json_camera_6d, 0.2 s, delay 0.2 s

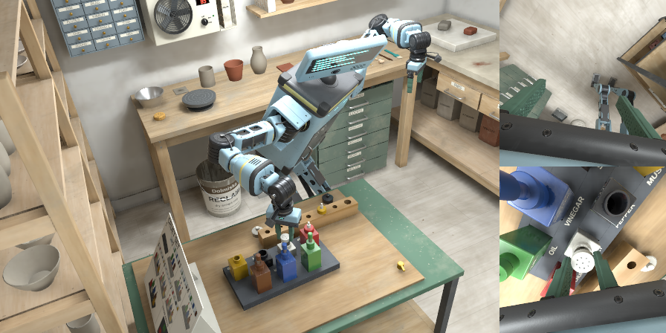R 124 244 1559, 10 81 58, -93 -13 33, 33. L 756 -375 2047, 10 81 58, -60 52 -62, 110. Base. Camera 1238, -10 -81 -58
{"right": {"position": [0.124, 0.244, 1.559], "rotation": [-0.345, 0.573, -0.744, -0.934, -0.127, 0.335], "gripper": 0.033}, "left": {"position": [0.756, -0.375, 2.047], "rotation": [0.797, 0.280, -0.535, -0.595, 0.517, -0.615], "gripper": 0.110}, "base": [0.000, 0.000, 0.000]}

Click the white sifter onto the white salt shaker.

{"right": {"position": [0.126, 0.243, 1.560], "rotation": [-0.345, 0.572, -0.744, -0.933, -0.127, 0.335], "gripper": 0.000}, "left": {"position": [0.756, -0.375, 2.047], "rotation": [0.797, 0.280, -0.535, -0.595, 0.517, -0.615], "gripper": 0.110}, "base": [0.000, 0.000, 0.000]}
